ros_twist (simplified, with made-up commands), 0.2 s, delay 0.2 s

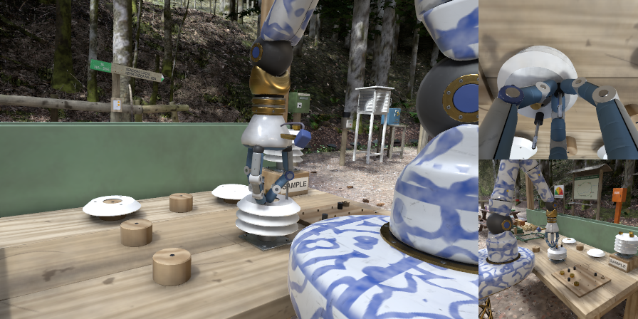R 369 37 101, 0 0 -100, 50 87 0, 7, tips 0 -10 146, 10 6 146, -11 6 146. Camera -109 438 266, 80 -57 -16, -58 -82 4

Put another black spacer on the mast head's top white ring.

twist: {linear: {x: 0.000, y: 0.000, z: 0.000}, angular: {x: 0.00, y: 0.00, z: 0.00}}
gripper: {position: 0.005}
thumb: {thumb_x: 0.000, thumb_y: -0.051, thumb_z: 0.023}
index: {index_x: 0.066, index_y: 0.037, index_z: 0.040}
middle: {middle_x: -0.080, middle_y: 0.040, middle_z: 0.045}
